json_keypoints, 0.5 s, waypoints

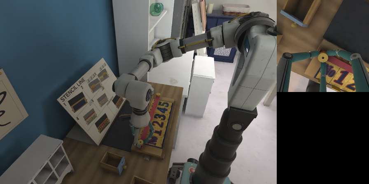R 366 187 56, 0 0 -100, 8 -100 0, 21, tips 0 -17 199, 15 8 199, -14 9 199. Base. Camera 176 634 716, 32 -73 -60, -92 -39 -2
{"arm": {"points": [366.4, 186.8, 176.2, 364.7, 207.2, 56.1, 368.1, 166.2, 56.2], "thumb": [0.0, -16.7, 198.6], "index": [15.1, 8.4, 199.5], "middle": [-14.2, 9.3, 199.2]}, "base": [0.0, 0.0, 0.000]}

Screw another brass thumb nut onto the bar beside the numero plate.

{"arm": {"points": [365.8, 187.1, 175.0, 377.9, 190.8, 54.9, 353.6, 181.7, 55.0], "thumb": [-1.0, -5.6, 195.4], "index": [-4.6, 2.5, 193.3], "middle": [4.9, -2.7, 191.3]}}
